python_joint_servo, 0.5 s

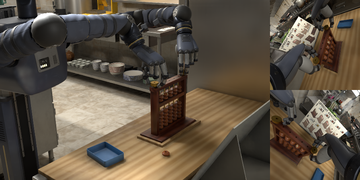R joints 109 10 -99 94 71 -83 91, 551 45 231, 0 0 -100, 100 -9 0, 35, tips 16 22 125, 23 72 125, 6 71 125, -10 40 66, -22 39 60. L joints 97 52 -86 86 109 -66 -27, 589 216 233, 0 1 -100, -51 86 1, 34, tips 15 -22 124, 24 -72 125, 6 -71 125, -10 -40 66, -22 -40 59. Torso joints 648. Base. Camera 1025 -986 614, -44 83 -34, 89 46 -3
right.servo_j([1.906, 0.175, -1.723, 1.643, 1.242, -1.450, 1.594])
right.gripper.move(0.035)
right.move_thumb(0.016, 0.022, 0.125)
right.move_index(0.023, 0.072, 0.125)
right.move_middle(0.006, 0.071, 0.125)
right.move_ring(-0.010, 0.040, 0.066)
right.move_little(-0.022, 0.039, 0.060)
left.servo_j([1.690, 0.900, -1.501, 1.501, 1.909, -1.160, -0.465])
left.gripper.move(0.034)
left.move_thumb(0.015, -0.022, 0.124)
left.move_index(0.024, -0.072, 0.125)
left.move_middle(0.006, -0.071, 0.125)
left.move_ring(-0.010, -0.040, 0.066)
left.move_little(-0.022, -0.040, 0.059)
torso.move(0.648)
base.move(0.000, 0.000, 0.000)

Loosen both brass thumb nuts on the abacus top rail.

right.servo_j([1.895, -0.013, -1.727, 1.414, 1.341, -1.773, 2.016])
right.gripper.move(0.008)
right.move_thumb(0.016, 0.036, 0.122)
right.move_index(0.023, 0.065, 0.125)
right.move_middle(0.006, 0.064, 0.124)
right.move_ring(-0.010, 0.040, 0.064)
right.move_little(-0.021, 0.039, 0.058)
left.servo_j([1.588, 0.726, -1.336, 1.172, 2.079, -1.539, -1.131])
left.gripper.move(0.008)
left.move_thumb(0.016, -0.031, 0.123)
left.move_index(0.023, -0.067, 0.125)
left.move_middle(0.007, -0.064, 0.124)
left.move_little(-0.021, -0.039, 0.058)
base.move(0.000, 0.000, 0.001)
